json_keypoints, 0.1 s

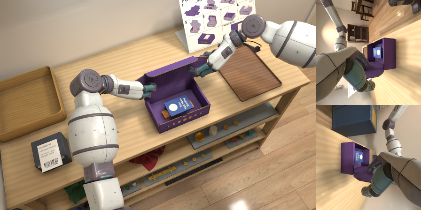R 815 -54 963, 60 44 -67, -61 79 -3, 63, tips 21 16 153, 30 99 154, 6 100 154. L 812 216 968, 60 -42 -68, 61 79 3, 62, tips 22 -18 153, 30 -99 155, 5 -101 155. Base. Camera 187 352 1808, 51 -17 -84, -39 -92 -5
{"right": {"points": [743.2, -106.4, 1043.6, 840.5, -87.0, 964.4, 790.1, -21.1, 962.0], "thumb": [21.3, 16.3, 153.4], "index": [29.6, 99.1, 154.5], "middle": [5.7, 100.3, 154.2]}, "left": {"points": [740.3, 266.7, 1049.5, 836.5, 248.1, 969.1, 787.1, 183.2, 966.3], "thumb": [21.5, -18.2, 153.2], "index": [30.1, -99.0, 154.6], "middle": [5.5, -101.4, 154.7]}, "base": [0.0, 0.0, 0.000]}

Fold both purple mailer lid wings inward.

{"right": {"points": [731.2, -98.7, 1041.5, 828.7, -85.8, 963.0, 789.0, -21.4, 960.8], "thumb": [21.4, 20.3, 153.4], "index": [29.6, 95.5, 154.5], "middle": [5.7, 95.4, 154.2]}, "left": {"points": [729.0, 258.9, 1048.0, 826.2, 247.5, 968.5, 785.3, 181.4, 966.0], "thumb": [21.5, -19.8, 153.1], "index": [30.1, -96.7, 154.6], "middle": [5.5, -97.8, 154.6]}, "base": [-0.1, 0.1, 0.000]}
